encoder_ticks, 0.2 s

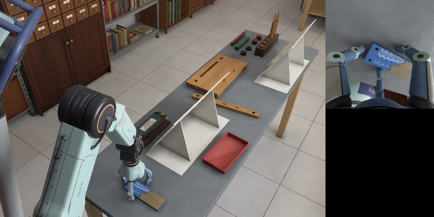R joints -31 18 127 -12 27 112, 301 197 15, 0 0 -100, 34 -94 0, 80, tips 0 -48 146, 42 24 147, -42 24 147. Torso joints 195. Base. Camera -1 -456 1004, 43 64 -64, 83 -56 -1
1693,2247,3488,1906,2359,3325,80,0,-48,146,42,24,147,-42,24,147,195,0,0,2048

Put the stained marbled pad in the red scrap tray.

1693,2247,3489,1907,2357,3324,68,0,-40,146,35,20,147,-35,20,147,195,0,0,2048
